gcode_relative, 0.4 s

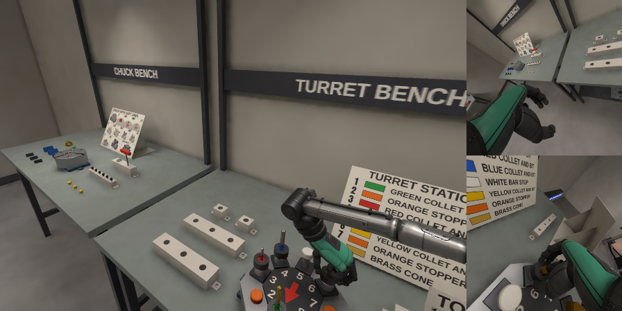R 477 -324 118, 0 -1 -100, -57 -82 0, 35, tips 15 18 124, 25 68 126, 6 68 125, -10 43 56, -22 42 51. L 456 406 382, -2 2 -100, -100 -1 2, 43, tips 15 -17 125, 24 -76 125, 6 -76 125, -10 -41 66, -22 -39 59. Base. Head -8 22. Camera 106 -14 632, 91 -14 -40, -15 -99 0

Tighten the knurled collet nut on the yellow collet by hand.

T1 G91 G1 X0.6 Y-1.8 Z0.6 A0.2 B0.1 C29.4 S40.6
T1 M100 (thumb) -0.3 -7.1 0.3
T1 M100 (index) 0.9 5.4 0.4
T1 M100 (middle) -0.2 4.9 0.5
T1 M100 (ring) 0.2 -1.2 0.3
